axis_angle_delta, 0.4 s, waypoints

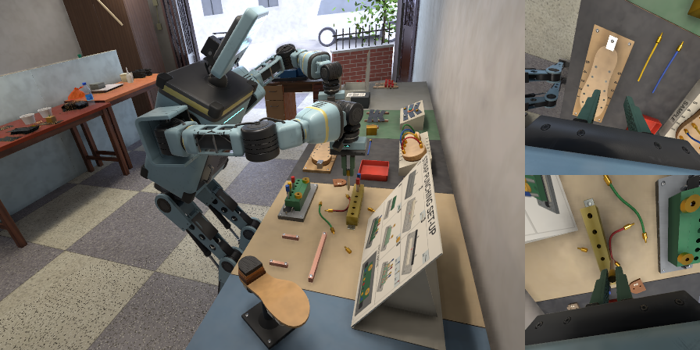R 603 -61 911, 2 1 -100, -100 0 -2, 12. L 474 349 953, 0 1 -100, 99 13 0, 43. Base. Camera 732 -1025 1443, -37 80 -47, 93 36 -12

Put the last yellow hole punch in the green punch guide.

right position: -16.0 -0.2 1.6; rotation: 0.22 0.97 -0.09 0.3; gripper: 0.9
left position: 0.0 0.0 0.0; rotation: 0.24 -0.81 -0.54 0.2
